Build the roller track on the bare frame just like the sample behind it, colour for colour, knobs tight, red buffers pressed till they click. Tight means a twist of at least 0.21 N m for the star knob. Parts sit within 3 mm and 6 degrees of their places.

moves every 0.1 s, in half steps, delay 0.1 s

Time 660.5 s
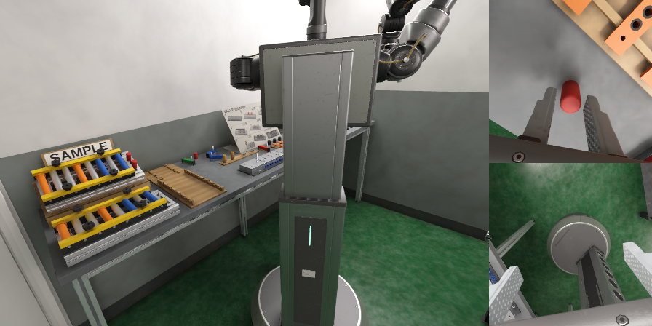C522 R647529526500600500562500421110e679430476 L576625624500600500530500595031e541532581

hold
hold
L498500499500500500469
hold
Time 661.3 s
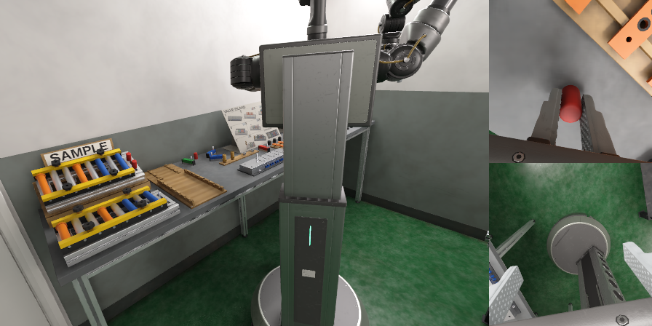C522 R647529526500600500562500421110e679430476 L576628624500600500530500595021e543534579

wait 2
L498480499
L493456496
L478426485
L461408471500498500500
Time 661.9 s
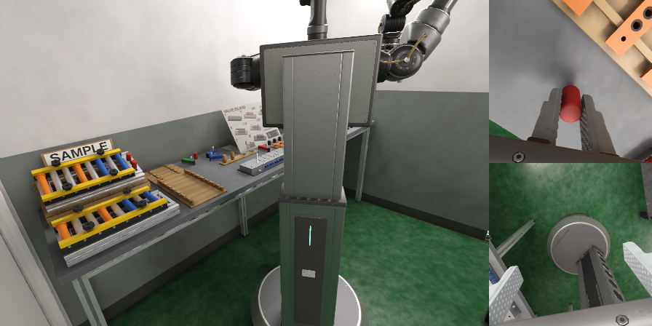C522 R648529526500600500562500421110e679430476 L576623624500600500530500595021e539531582

L439414454
L421436439498498499500e370450535
L405462426497496501500e375446524
L396482418497496501500e385436513
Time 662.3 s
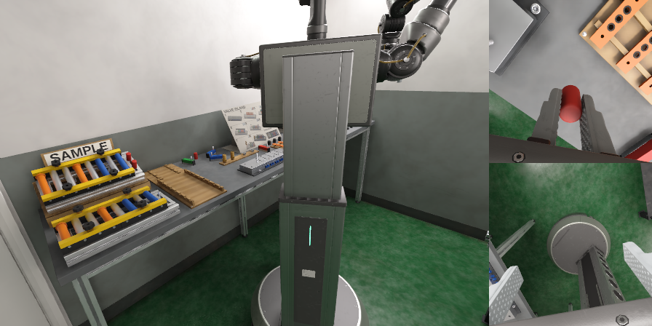C522 R647529526500600500562500421110e679430476 L563607614500600501529499596021e514520591

L389498410497496501500e384460503
L389500410497496501500e384482493
L389504410497494501500e386500486
L388502412
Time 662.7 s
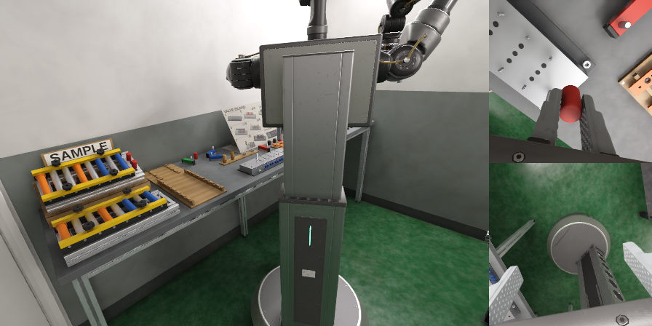C522 R647529526500600500562500421110e679430476 L542606597501600501526499597021e490511592

L389502410497496501500
L393502413497496501500
L398502419499496502500
L407502427499496502500
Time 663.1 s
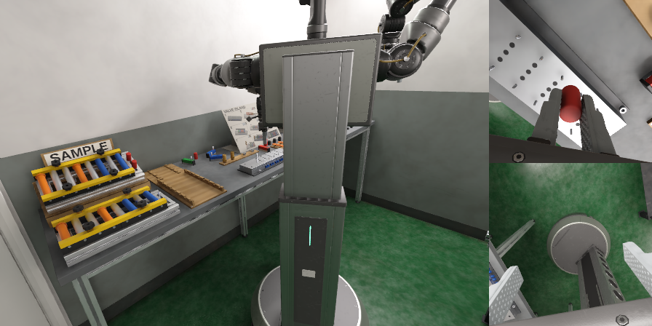C522 R647529526500600500562500421110e679429476 L521606580501600501523499597021e468512586

L422502437e430502464
L437500447497498501500e445498467
L454500461499498502500
L469498474
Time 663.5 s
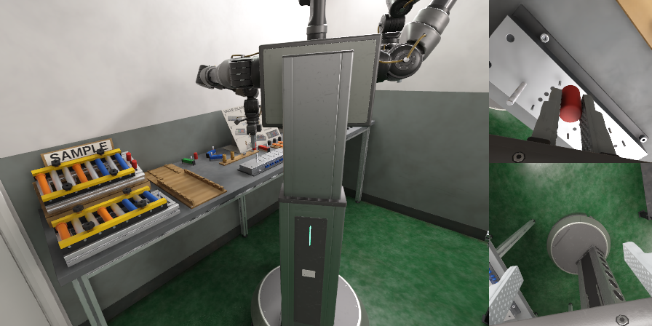C522 R647529526500600500562500421110e679430476 L505606568500600500521500598021e452513579

L483500486
L492500494
hold
L500500500
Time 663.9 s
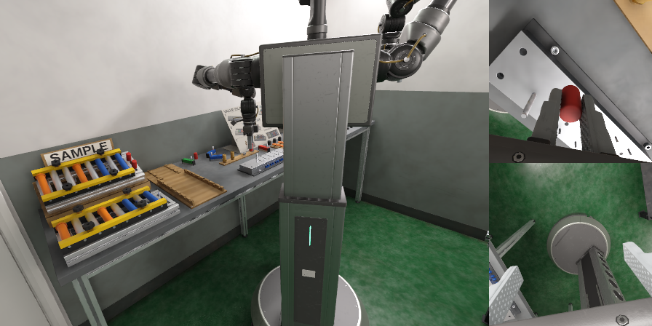C522 R647529526500600500562500421110e679430476 L502606565500600500521500598021e448513577

hold
B499500502
B493500513
B484500530
R495498497 B477499543
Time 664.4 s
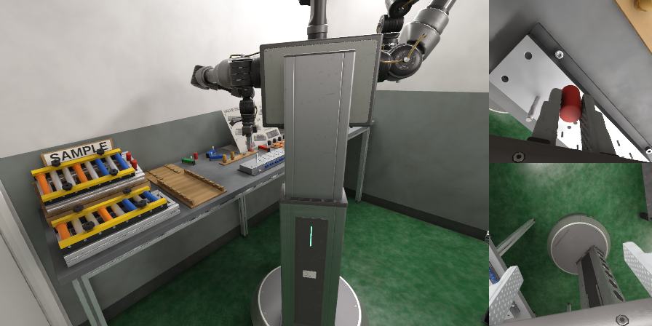C522 R646529528500600500564500424110e679430477 L499606562499600500517500598021e446513574

L493498493501498498500 B475499543
B479500533
B487500517
R510504507 L510500507
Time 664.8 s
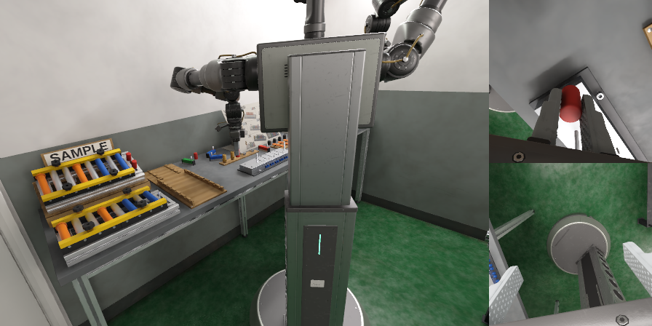C522 R634528527500600501573500432110e674429484 L484606543501600501504499600021e430513547

hold
hold
hold
hold
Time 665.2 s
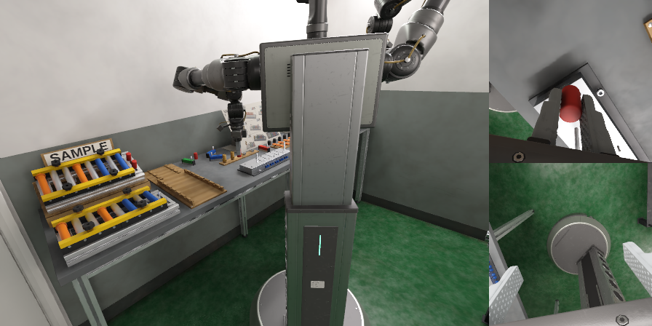C522 R636529528500600500573500432110e675430483 L487606545500600500505500600021e431513547

hold
hold
hold
hold
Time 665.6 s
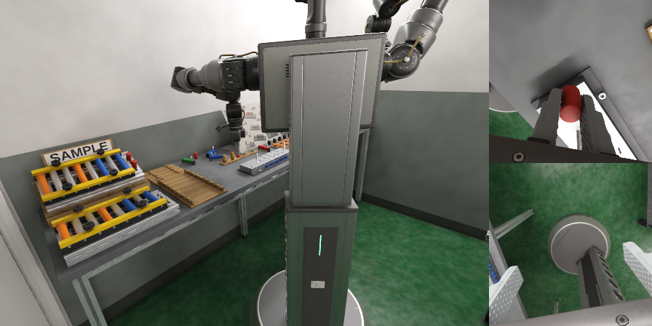C522 R635529527500600500573500432110e674430483 L486606543500600500504500600021e430513546

hold
L481496492500498500500
L462492484
L430494472500494500500
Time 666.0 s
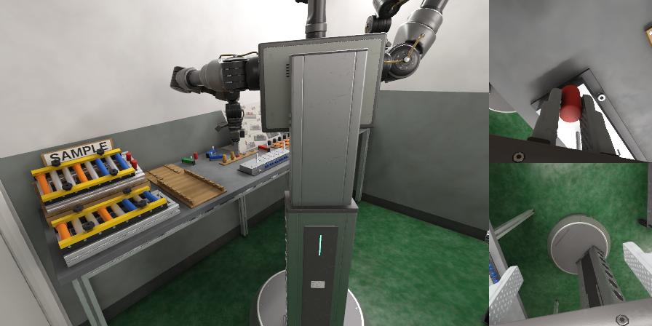C522 R635529528500600500573500432110e674430484 L484606543500600500503500600021e430513545

L405498462500492500500
L388500448500490500500
L387500438500490500500
L392500427500490500500
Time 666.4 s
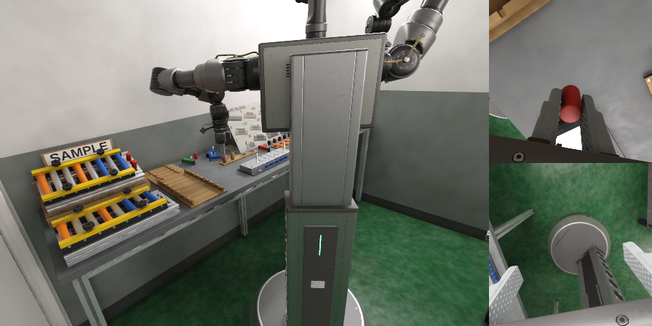C522 R635529528500600500573500432110e674430484 L465605534500600500498500600021e413512525

L403500419500490500500
L410500408500490500500
L418500403499490502500
L423500397499490502500
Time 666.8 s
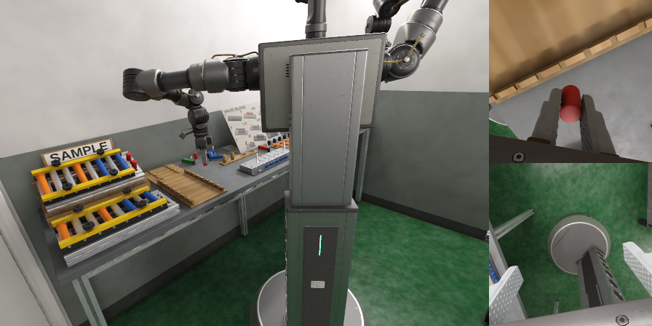C522 R635529528500600500573500432110e674430484 L445605518501600500491500600021e401512489

L427500395502490501500
L429500391502488501500
L434498390499490502500e544488332
L442498390499490502500
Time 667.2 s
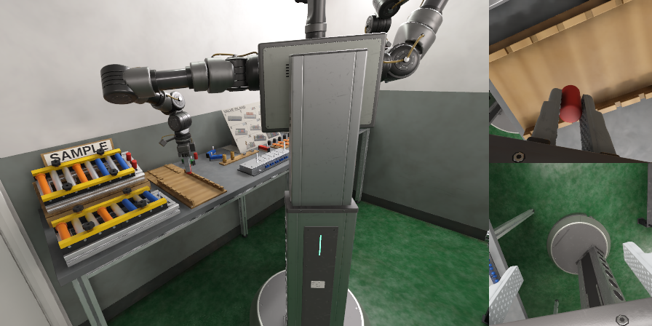C522 R635529528500600500573500432110e674430484 L431605496500600500484500599021e403509453

L450500396500490500500
L456502408500492500500
L465500423500494500500e552490419
L471500439499496502500
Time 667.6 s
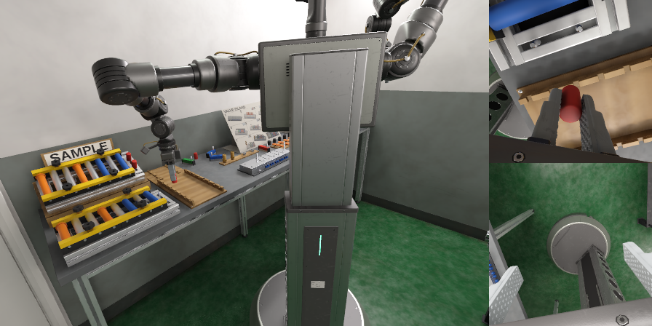C522 R635529528500600500573500432110e674429484 L421605476500600500478500598021e415506426

L478500454500496500500
L486502471
L492506483500498500500
L497506493
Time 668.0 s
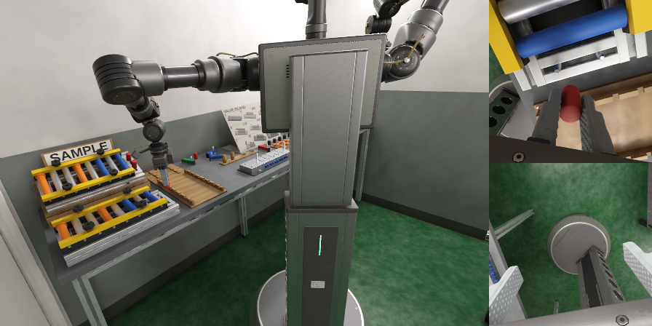C522 R635529528500600500573500432110e674430483 L417606468500600500476500597021e422505416

hold
hold
hold
L498502496
L497506491e501492498
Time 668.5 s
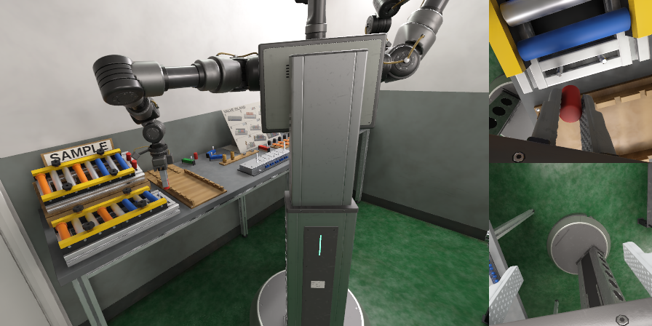C522 R635529528500600500573500432110e674430483 L417606467500600500475500597021e422505415

L497512486e501486498
Re500500500 L497516483e499490502
L496518485e500494500
Re501504496 L497518486e499496502
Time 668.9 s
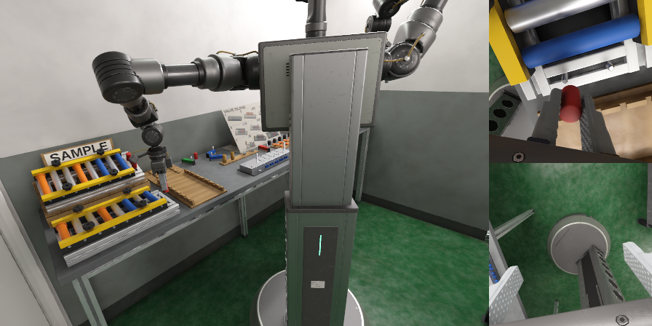C522 R635529528500600500573500432110e674429484 L416609464500600500475500597021e423503415

L498518489e497496505
L497522493e493504510
L499518497
L500514500
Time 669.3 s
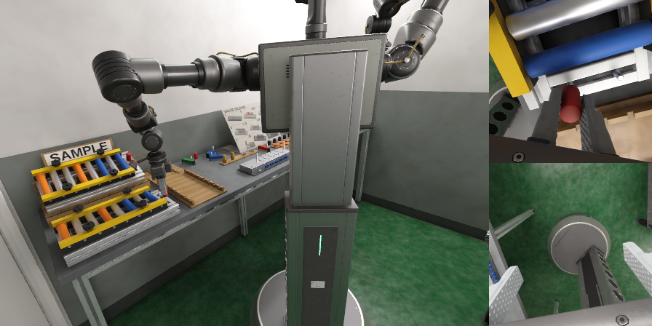C522 R635529528500600500573500432110e674430483 L416613462500600500475500597021e422503416

L500508500
hold
hold
hold
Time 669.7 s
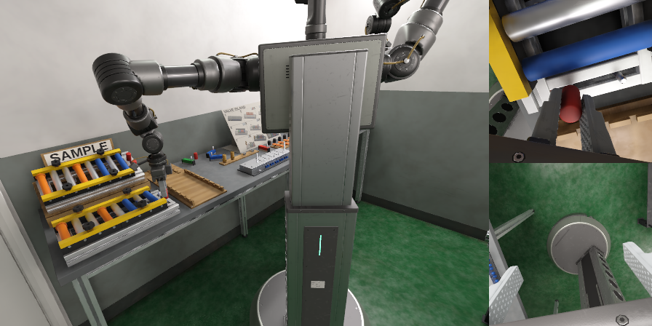C522 R635529528500600500573500432110e674430483 L416615462500600500475500597021e422504417

L500506500
L500514500
L500520500
L500520500
L500518500
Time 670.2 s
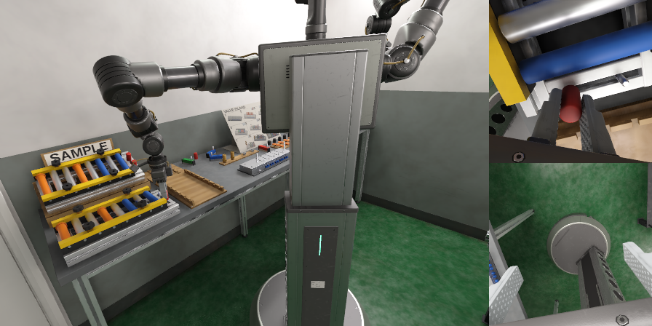C522 R635529528500600500573500432110e674430483 L416617462500600500475500597021e421506417

L502516501
L502520501
L502522501
L502524501
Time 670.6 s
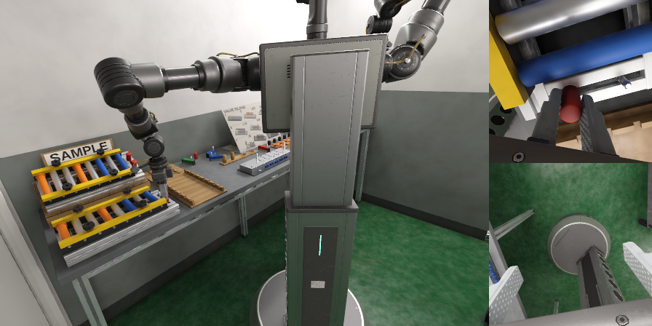C522 R636529528500600500573500432110e674430483 L416618462499600500475500597021e421507417

L502522501
L502516501
L502512501
L502508501
L502506501
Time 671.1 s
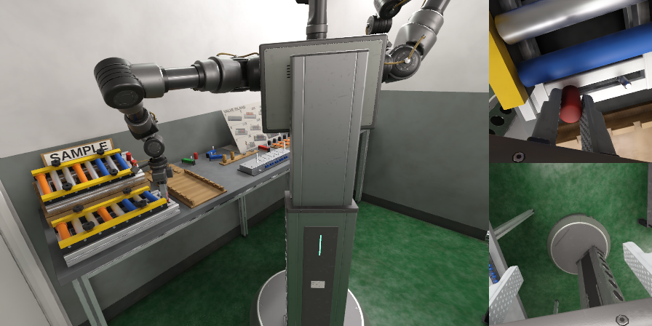C522 R635529528500600500573500432110e674430483 L416618462499600500475500597021e421507417

hold
hold
L502502501
L502498501
hold
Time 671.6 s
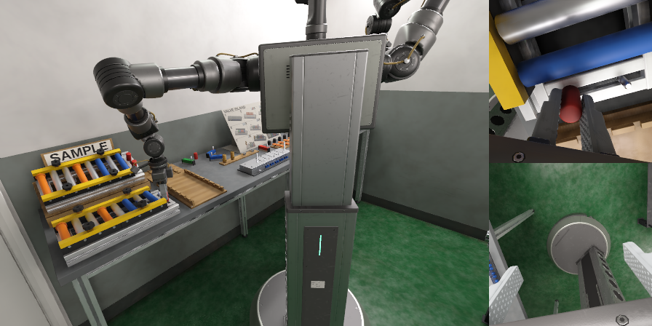C522 R635529528500600500573500432110e674430483 L416618462499600500475500597021e421507417

hold
hold
L502498501498500499510
hold
hold
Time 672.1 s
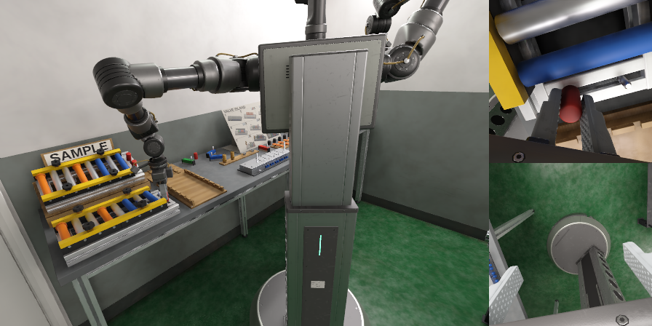C522 R635528528500600500573500432110e674430483 L416618462500600500475500597029e421507417

L500500500501500498500
L500488500
L500466500
L506448516500492500500e497468508
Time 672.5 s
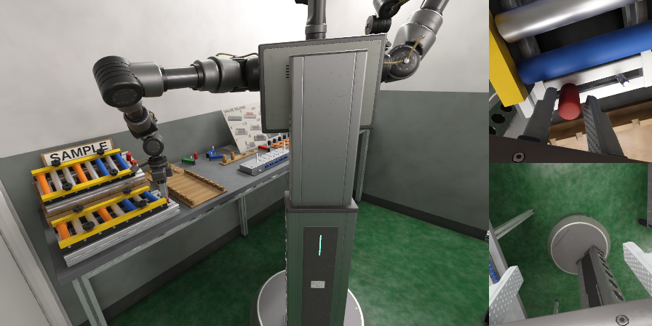C522 R635529528500600500573500432110e674430483 L416616463500600500475500597031e421506417

L517440550500480500500e482470526
L524456589502468501500
L528486618502458501500
L525510633503450499500
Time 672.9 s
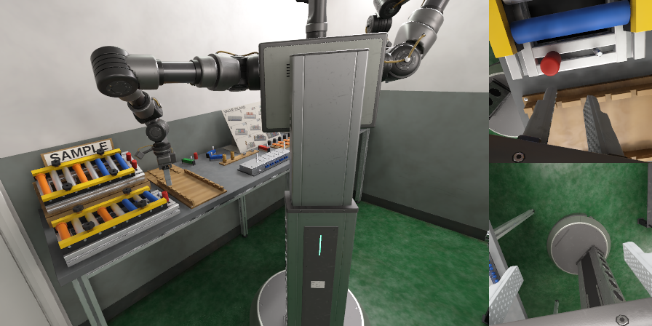C522 R635529527500600500573500432110e674430484 L419606474499600501460499592031e417500422

L522514638503448499500e434538636
Re500500500 L518508641504448501500
L515502638504448501500
L510500635503448499500
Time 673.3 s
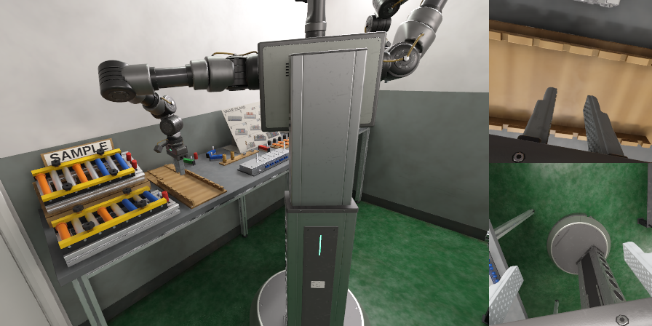C522 R635529528500600500573500432110e675429484 L423609502499600503431497572031e404506449

L506498637503448499500
L501500641503448499500
L497500640506450499500
L495500639506450499500
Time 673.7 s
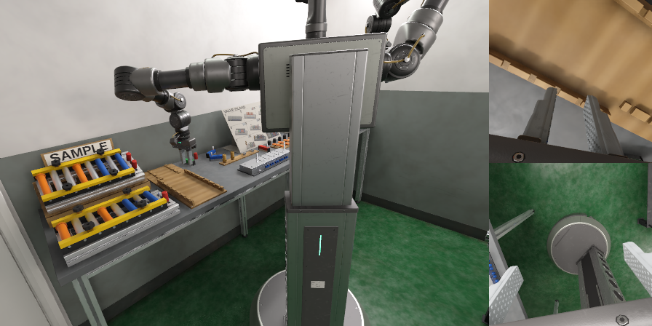C522 R635529528500600500573500432110e674430484 L424608530498600504410497543031e400510477

L493500635506450499500
L492498637504448498500
L488498639504448498500e530504612
L487500641506450499500
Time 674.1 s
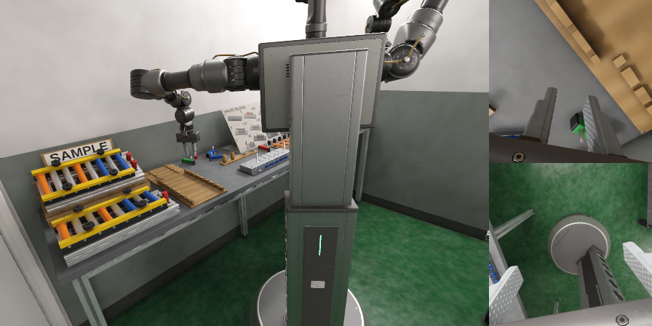C522 R635529528500600500573500432110e674430484 L422608558498600506400497509031e403513500

L485500640504450501500
L487500629504454501500
L489498616506458499500
L490502597506464499500
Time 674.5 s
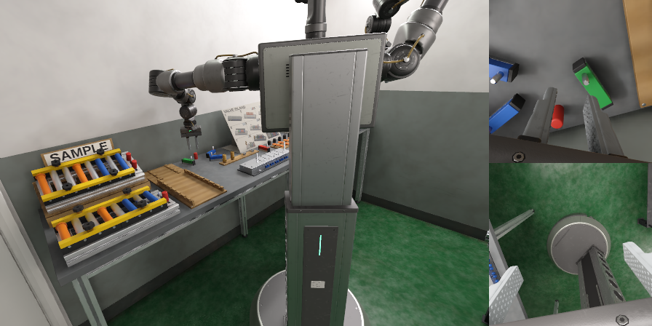C522 R635529528500600500573500432110e674430483 L420608585496600508403498476031e412514523

L489506580504470498500
L491516559503478499500
L493528539502486501500
L495534521
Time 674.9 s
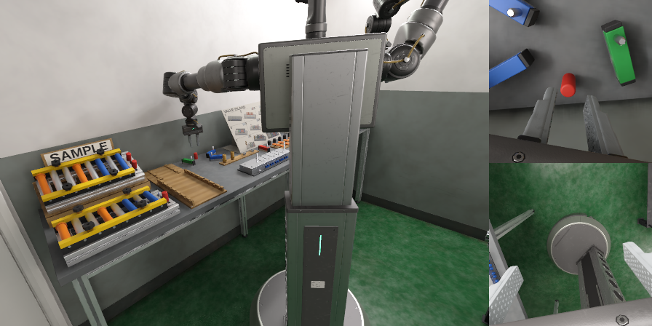C522 R635529528500600500573500432110e674430483 L418610600496600509409500457031e422517537

L496528509502498501500
L499518502
hold
L501502498
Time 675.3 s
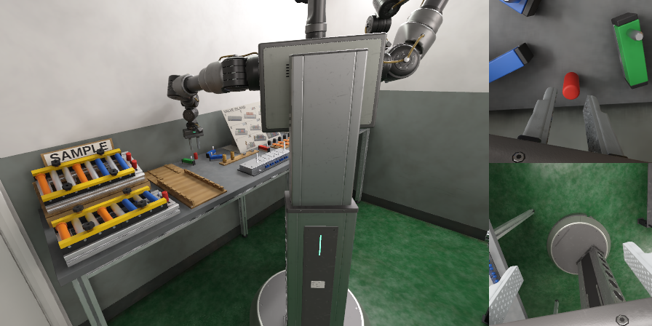C522 R635529528500600500573500432110e674430484 L418615602495599509410500456031e425521540

hold
hold
L495516504
L492532509
L492546509
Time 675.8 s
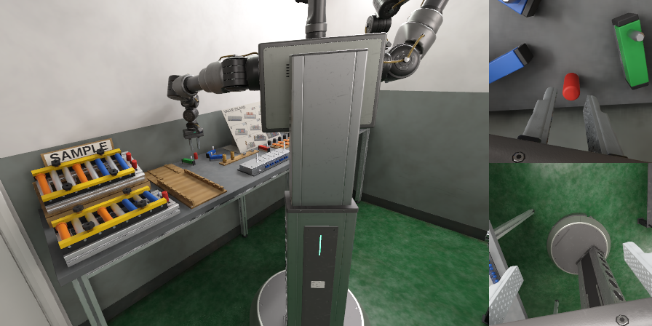C522 R635529528500600500573500432110e674430484 L417616602495599510410500456031e426522540

L496548507
L498544503
L499532502500500500500
L499516502
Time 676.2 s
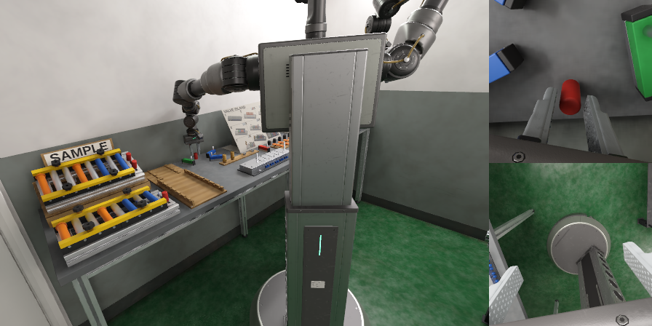C522 R635529528500600500573500432110e674430484 L416626604495599509410500456031e430528544

hold
hold
L500500500500500500469
hold
hold
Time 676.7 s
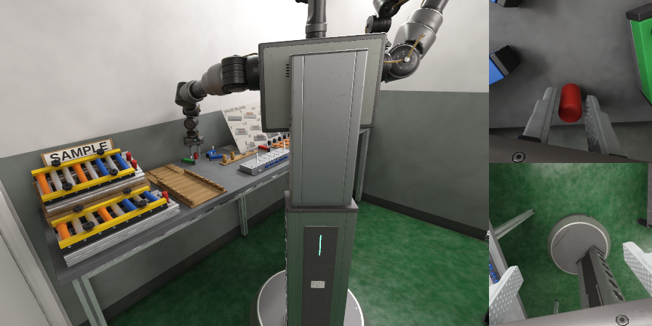C522 R635529528500600500573500432110e674430484 L416628604496599509410500456031e432530545

hold
hold
hold
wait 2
L499478497e487476494
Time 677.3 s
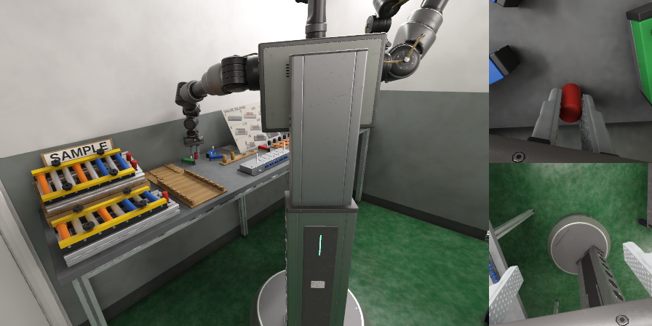C522 R635529528500600500573500432110e674430484 L416628604496599509410500456020e432530545

L500452493
L499418480500502500500
L493398461500506500500
L476398435498510499500
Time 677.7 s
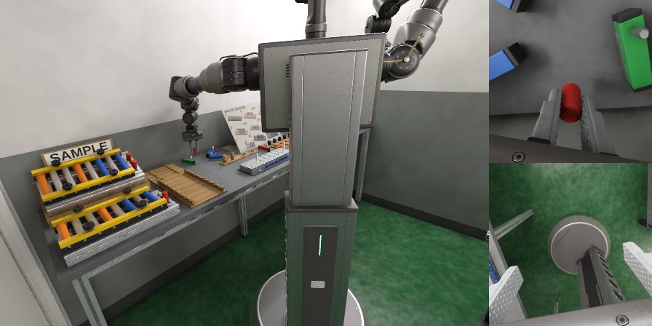C522 R635529528500600500573500432110e674430484 L416617602495599510410500457020e427523541

L461418411498514499500
L453452391498518499500
L452482378498522499500
L461498369498524499500
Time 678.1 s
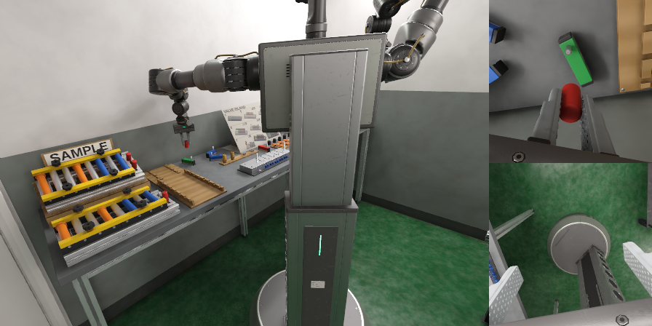C522 R635529528500600500573500432110e674430484 L409603583496599510406500467020e412513523

L470500366498522499500
L478500364500522500500
L486500365500522500500
L491500363498524499500e485492369
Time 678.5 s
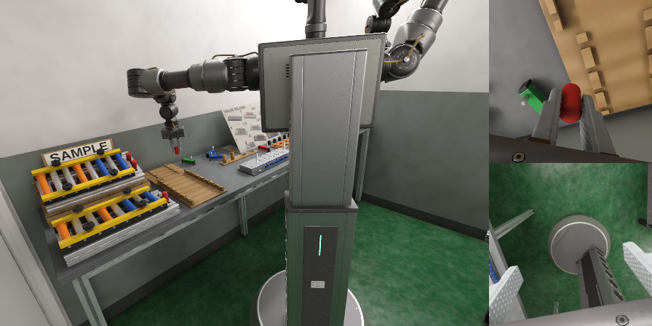C522 R635529528500600500573500432110e674430484 L403603556498599510402500482020e402511497

Re499502497 L496498364498522499500e493496367
L497500365498522499500e503498371
L498500364500522500500e511496367
L497500365500522500500e518490370
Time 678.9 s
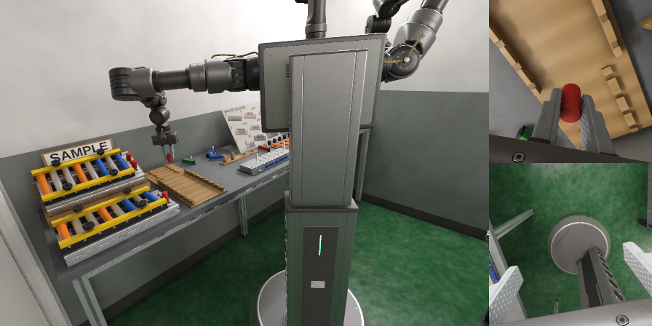C522 R635528528500600500573500432110e674430483 L402603529500600510400500498020e400510470

L497500365500522500500e528488369
L498500364500522500500e539484374
L499500369501522498500e547484382
L499500381498520499500e545480398
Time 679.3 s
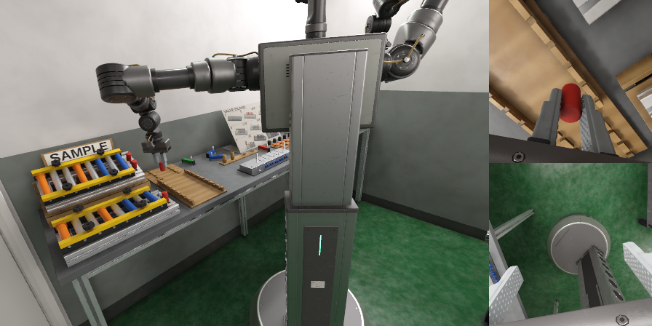C522 R635529528500600500573500432110e674430484 L402603502501599510401500513020e406508443

L499500398498516499500e543486418
L499500417500514500500
L499502434500510500500
L500508454500508500500
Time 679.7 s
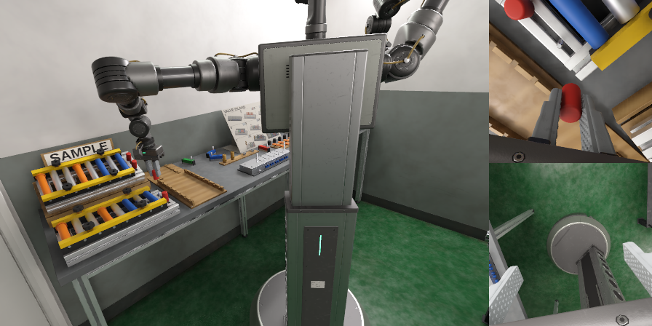C522 R635529528500600500573500432110e674430483 L401603482503599510403500525020e415505425

L501516474
L500518490
L498514499
hold
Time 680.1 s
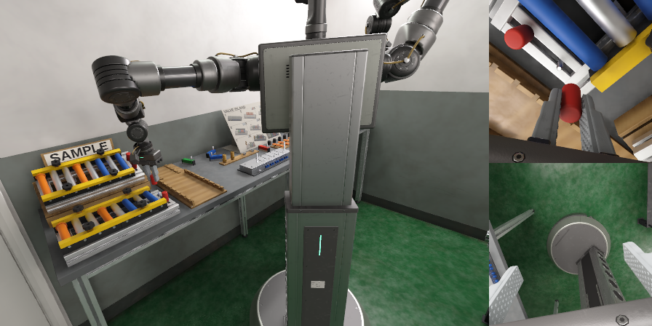C522 R635529528500600500573500432110e674430483 L401606477503599510404500527020e418505421

hold
hold
L505502496
L510508492
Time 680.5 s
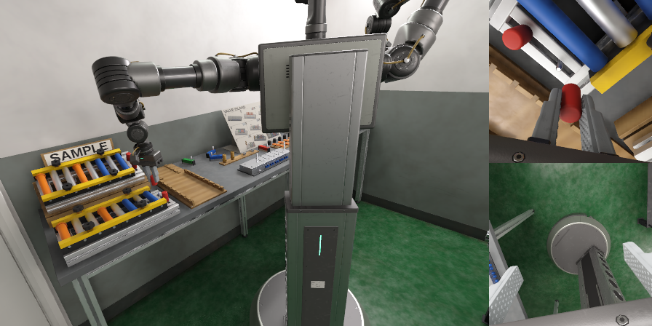C522 R635529528500600500573500432110e674430483 L401606477503599510404500527020e418505421

L512512489
L513516487
L513516487
L512518489
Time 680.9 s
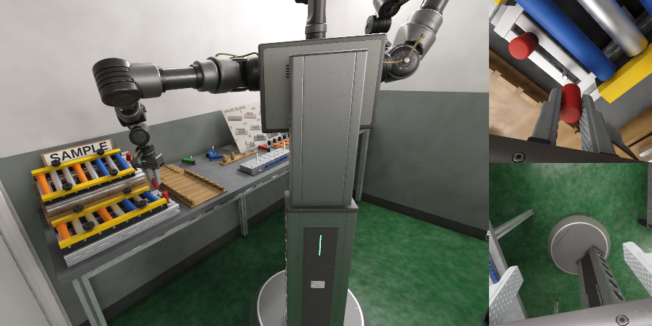C522 R635529528500600500573500432110e674430483 L404609475503599510404500527020e419506420

L508520491
L506522495
L502520497
L501516498
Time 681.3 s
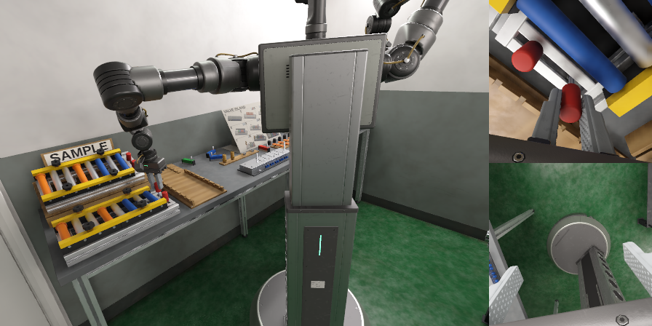C522 R635529528500600500573500432110e674430483 L406613473503599510404500527020e420509419

L500508500
hold
hold
L500506500
L500514500e502514497
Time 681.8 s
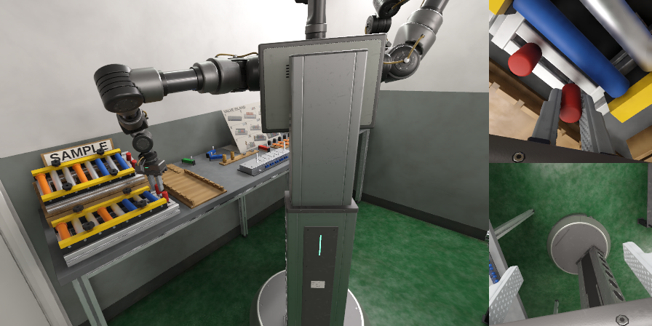C522 R635529528500600500573500432110e674430483 L405614473503599510404500527020e420510419

L500520500e502518497
L500520500e501516498
L502518501500502500500
L500516500
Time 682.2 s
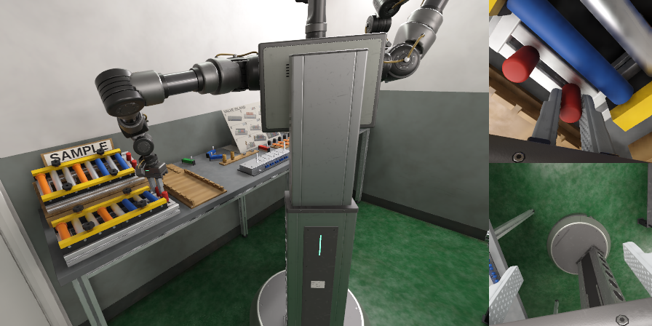C522 R635529528500600500573500432110e674430484 L405618473503599510404500527020e420513419

L502518501
L502522501
hold
hold
